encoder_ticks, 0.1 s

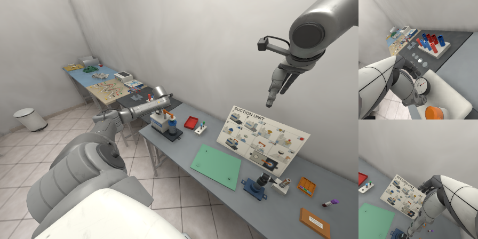R joints 103 34 -61 85 -110 96 -110, 619 56 530, 0 0 -100, 100 0 0, 104, tips 9 -10 133, 25 112 135, 7 113 135, -11 113 131. L joints 24 64 -25 81 31 -84 88, 603 694 173, -1 0 -100, -26 -97 1, 58, tips 13 -14 134, 25 -89 136, 7 -87 136, -11 -43 71. Torso joints 884. Base. Camera 121 59 741, 58 49 -65, 65 -76 0
3224,2439,1355,3015,801,3135,791,104,9,-10,133,25,112,135,7,113,135,-11,113,131,2319,2772,1764,2971,2396,1094,3045,58,13,-14,134,25,-89,136,7,-87,136,-11,-43,71,884,0,0,2048

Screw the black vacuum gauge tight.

3224,2440,1355,3016,801,3135,791,104,9,-10,133,25,112,135,7,113,135,-11,113,131,2317,2767,1762,2965,2390,1101,3048,51,14,-18,134,25,-85,136,7,-82,136,-11,-43,71,884,0,0,2048
